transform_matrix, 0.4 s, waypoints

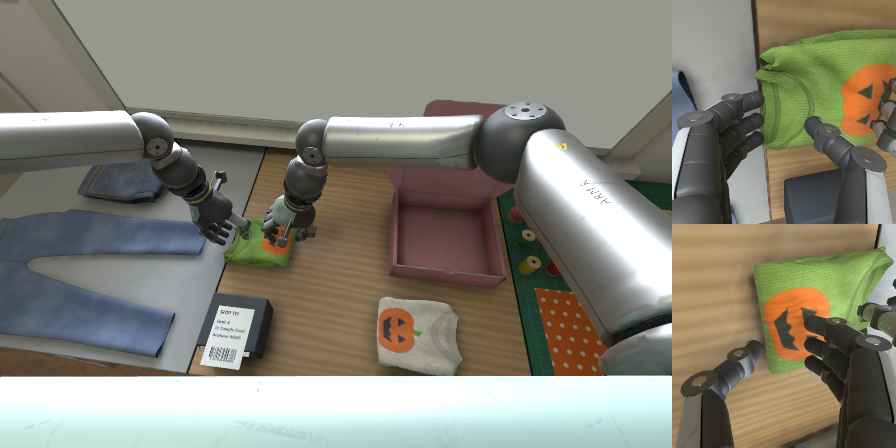R 509 121 60, 5 29 -96, 16 94 29, 40, tips 0 -30 145, 23 28 147, 0 28 147, -23 28 147. L 513 255 51, -5 -21 -98, -19 -96 21, 40, tips 0 30 145, 23 -27 147, 0 -28 147, -23 -27 147. Base. Head 0 57. Camera 126 2 703, 54 0 -84, 0 -100 0
right matrix: -0.986 0.155 0.054 0.509 0.164 0.944 0.286 0.121 -0.006 0.291 -0.957 0.060; gripper: 0.040; thumb: 0.000 -0.030 0.145; index: 0.023 0.028 0.147; middle: 0.000 0.028 0.147; ring: -0.023 0.028 0.147
left matrix: 0.980 -0.191 -0.046 0.513 -0.197 -0.959 -0.206 0.255 -0.005 0.211 -0.977 0.051; gripper: 0.040; thumb: 0.000 0.030 0.145; index: 0.023 -0.027 0.147; middle: 0.000 -0.028 0.147; ring: -0.023 -0.027 0.147
base: 0.000 0.000 0.000
head: -0.001 0.999

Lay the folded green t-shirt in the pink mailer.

right matrix: -0.986 0.155 0.055 0.510 0.164 0.944 0.286 0.120 -0.008 0.291 -0.957 0.032; index: 0.023 0.028 0.146
left matrix: 0.980 -0.192 -0.048 0.511 -0.197 -0.958 -0.209 0.253 -0.006 0.214 -0.977 0.027; index: 0.023 -0.028 0.147; ring: -0.023 -0.028 0.147
